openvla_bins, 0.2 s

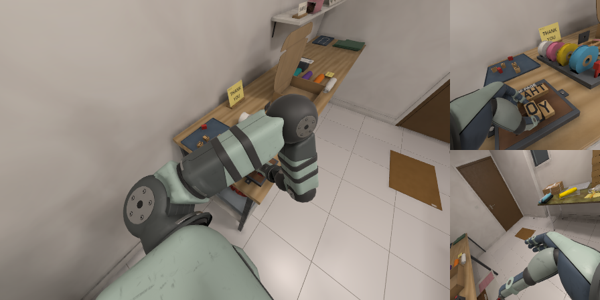R 456 134 195, 9 -53 84, 95 29 8, 81, tips 13 -10 103, 18 89 104, 3 90 105, -11 90 102. L 181 73 678, 32 19 93, 80 48 -37, 15, tips 13 -21 104, 13 -58 105, 5 -38 53, -8 -36 47. Base. Head 49 51. Camera 622, 0 -62 -78

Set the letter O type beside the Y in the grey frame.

128 128 128 128 128 128 255 128 128 128 128 128 128 128 128 128 128 128 128 128 130 131 130 131 129 0 128 128 128 128 128 128 128 128 128 128 128 128 128 128 128 128 128
